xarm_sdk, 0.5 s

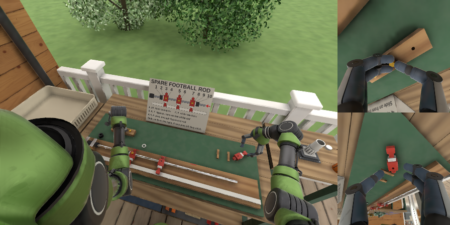R 676 -138 87, -27 20 -94, -60 -80 1, 42, tips 0 -30 145, 12 29 146, -12 29 146. L 482 587 35, 0 0 -100, 48 88 0, 1, tips 0 10 128, 12 -8 130, -12 -8 130. Base. Head 29 47. Camera 102 38 837, 60 33 -73, 48 -88 0
right.set_servo_cartesian([675.7, -138.4, 86.7, 179.7, 19.9, -37.1])
right.set_gripper_position(280)
right.move_thumb(0.0, -29.8, 145.3)
right.move_index(11.5, 29.0, 146.2)
right.move_middle(-11.5, 28.6, 146.2)
left.set_servo_cartesian([482.1, 587.3, 35.0, 179.9, -0.3, 151.2])
left.set_gripper_position(5)
left.move_thumb(0.0, 9.7, 127.8)
left.move_index(11.5, -7.8, 129.6)
left.move_middle(-11.5, -8.4, 130.2)
base.move(0.0, 0.0, 0.0)
head.move(28.5, 46.9)

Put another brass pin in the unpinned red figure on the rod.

right.set_servo_cartesian([675.7, -138.3, 86.7, 179.7, 19.9, -37.1])
right.move_index(11.5, 29.1, 146.0)
right.move_middle(-11.5, 28.7, 146.1)
left.set_servo_cartesian([481.8, 586.9, 43.6, 180.0, -0.4, 151.2])
left.set_gripper_position(0)
left.move_thumb(0.0, 6.3, 126.2)
left.move_index(11.5, -5.9, 128.9)
left.move_middle(-11.5, -4.9, 128.7)
base.move(0.0, 0.1, 0.0)
